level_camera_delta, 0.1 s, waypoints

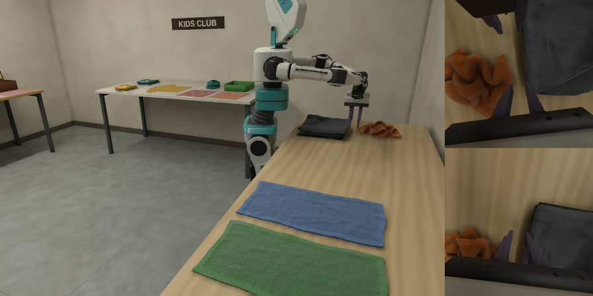R 758 564 1758, 0 100 0, -91 0 42, 32. L 822 563 1896, 0 100 0, -91 0 43, 32. Base. Camera 1436, -1 36 93, 100 3 0

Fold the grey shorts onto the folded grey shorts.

R503493499499500498500 L502493499501500502500 B500500500
